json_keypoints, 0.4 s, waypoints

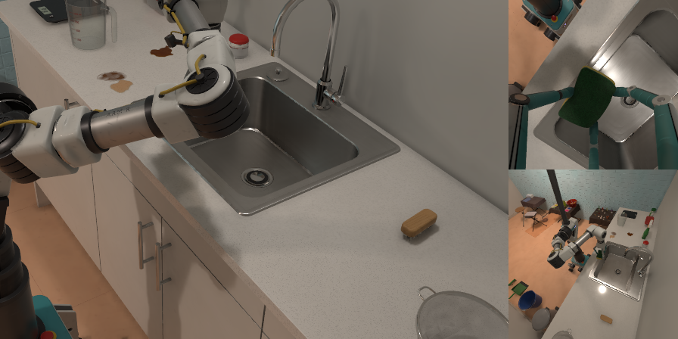R 509 -134 1029, 0 0 -100, 98 19 0, 65, tips 0 -39 200, 33 21 200, -33 20 200. Base. Camera -198 -1214 1852, 50 62 -60, 81 -58 8
{"arm": {"points": [508.3, -133.8, 1148.9, 466.9, -141.8, 1028.8, 550.4, -126.0, 1029.0], "thumb": [0.0, -38.8, 199.6], "index": [33.2, 20.5, 200.2], "middle": [-33.1, 20.3, 200.1]}, "base": [0.0, 0.0, 0.000]}

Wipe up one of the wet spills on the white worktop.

{"arm": {"points": [508.0, -134.3, 1149.1, 474.1, -140.8, 1029.0, 542.7, -127.8, 1029.2], "thumb": [0.0, -33.9, 198.9], "index": [29.2, 17.0, 199.7], "middle": [-29.1, 16.7, 199.6]}, "base": [5.0, 118.4, 0.001]}
